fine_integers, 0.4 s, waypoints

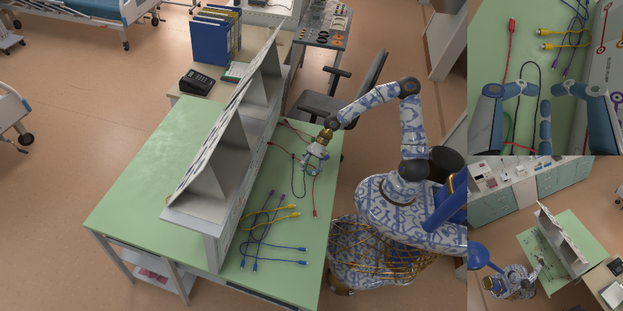R 488 60 111, 25 59 -77, 97 -15 20, 22, tips 0 -19 132, 16 9 133, -16 10 132. Base. Camera 532 962 1185, 21 -62 -75, -95 -32 0
48770,5994,11116,-20041,-18380,-8975,2193,0,-1907,13243,1629,917,13257,-1632,999,13238,0,0,0

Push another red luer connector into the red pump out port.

44708,12328,10661,-15304,-22407,-7691,2209,0,-1901,13242,1623,932,13270,-1618,1000,13245,19,-1,2
